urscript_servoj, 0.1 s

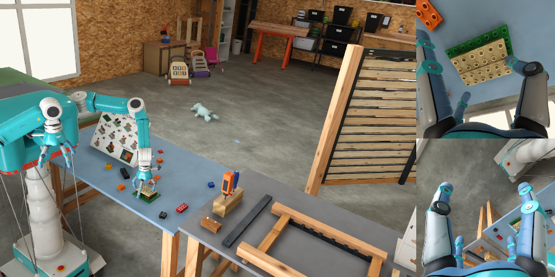R joints 96 45 -52 87 102 -115 -23, 458 -155 422, 0 0 -100, 0 100 0, 126, tips 0 -73 123, 72 0 123, 0 72 123, -72 0 123. L joints 84 51 -107 81 -80 56 67, 514 287 57, 0 0 -100, 92 40 0, 86, tips 0 50 123, 96 0 108, 0 -50 123, -97 0 108. Torso joints 434. Base. Camera 1495 -795 1129, -44 77 -45, 84 54 10
servoj([1.6791, 0.7884, -0.8989, 1.5253, 1.7778, -2.0100, -0.3981]) # right
rq_move(0) # right
set_thumb([0.000, -0.073, 0.123]) # right
set_index([0.072, 0.000, 0.123]) # right
set_middle([0.000, 0.072, 0.123]) # right
set_ring([-0.072, 0.000, 0.123]) # right
servoj([1.4628, 0.8907, -1.8621, 1.4218, -1.3987, 0.9731, 1.1688]) # left
rq_move(81) # left
set_thumb([0.000, 0.050, 0.123]) # left
set_index([0.096, 0.000, 0.108]) # left
set_middle([0.000, -0.050, 0.123]) # left
set_ring([-0.097, 0.000, 0.108]) # left
set_torso([0.434])
set_base([0.000, 0.000, 0.0000])

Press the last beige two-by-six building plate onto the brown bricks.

servoj([1.4533, 0.8961, -1.8478, 1.4245, -1.4070, 0.9765, 1.0019]) # left
rq_move(80) # left
set_index([0.096, 0.000, 0.109]) # left
set_base([0.000, 0.000, -0.0001])
